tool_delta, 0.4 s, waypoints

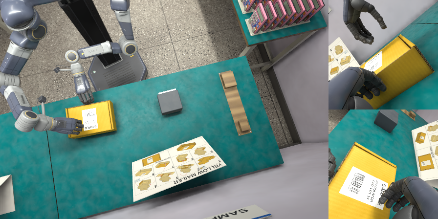R -470 1019 125, -14 99 0, 99 14 -1, 46, tips 15 16 124, 21 77 125, 4 77 125, -12 78 122, -27 80 109. L -451 1120 291, 11 91 -39, -22 41 89, 59, tips 14 -10 124, 21 -84 125, 4 -84 125, -12 -85 122, -28 -87 109. Base. Camera 1937, 0 98 19, 100 0 0

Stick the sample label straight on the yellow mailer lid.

R501508507500500501501t500500500i500500500m500500500r500500500l500500500 L500499500500500500502t500500500i500500500m501496500r500500500l500500500 B500500500
